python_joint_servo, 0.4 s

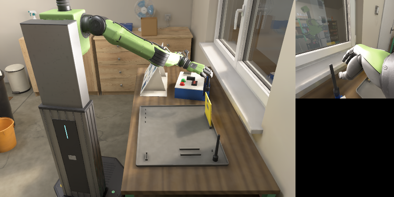R joints -14 65 79 -83 152, 316 -749 200, 31 -63 -71, -70 -66 28, 37, tips 16 20 124, 24 72 125, 6 73 125, -10 40 66. Torso joints 786. Base. Camera -1111 -653 825, 85 17 -49, 19 -98 -2
arm.servo_j([-0.251, 1.129, 1.384, -1.454, 2.660])
arm.gripper.move(0.037)
arm.move_thumb(0.016, 0.020, 0.124)
arm.move_index(0.024, 0.072, 0.125)
arm.move_middle(0.006, 0.073, 0.125)
arm.move_ring(-0.010, 0.040, 0.066)
torso.move(0.786)
base.move(0.000, 0.000, 0.000)

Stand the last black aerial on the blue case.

arm.servo_j([-0.315, 1.146, 1.406, -1.501, 2.731])
arm.move_thumb(0.015, 0.020, 0.124)
